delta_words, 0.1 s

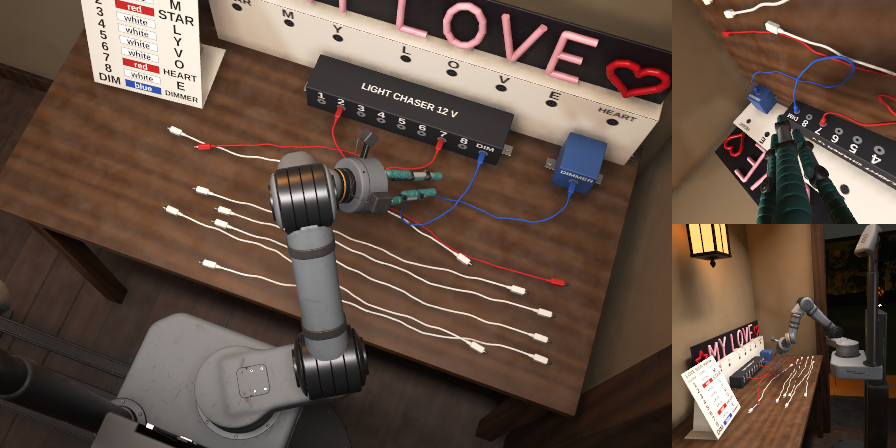R 166 1370 621, 82 51 27, -49 86 -15, 26. Base. Camera 1522, -1 93 36, 100 1 0

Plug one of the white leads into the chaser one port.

R left 1 up 2 near 27 cw 11 tipright 1 B500500500
